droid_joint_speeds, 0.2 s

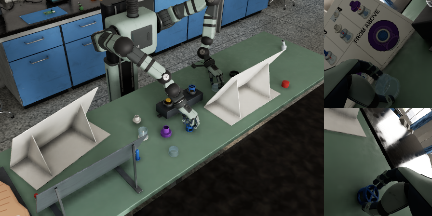R joints 114 12 35 80 20 -2 -35, 633 -96 36, -1 -1 -100, 94 35 -1, 40, tips 12 12 105, 20 65 105, 5 65 105, -8 34 55. L joints 131 35 -1 130 -14 47 -46, 479 257 27, 27 -2 -96, -96 4 -27, 45, tips 13 -11 104, 20 -68 105, 5 -68 105, -9 -34 56. Torso joints 668. Base. Camera 1472 -967 1097, -60 50 -62, 64 77 0

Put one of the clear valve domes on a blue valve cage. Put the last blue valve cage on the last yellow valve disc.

[-0.10, 0.05, 0.10, -0.05, 0.06, 0.04, -0.10, 0.78, 0.000, 0.015, 0.000, 0.000, -0.016, 0.000, 0.000, -0.009, 0.000, 0.000, 0.000, 0.000, -0.10, 0.04, 0.04, -0.04, -0.05, 0.03, -0.08, 0.47, 0.000, 0.008, 0.000, -0.002, -0.012, 0.000, 0.000, -0.012, 0.000, 0.000, 0.000, 0.000, -0.004, 0.000, 0.000, 0.00]
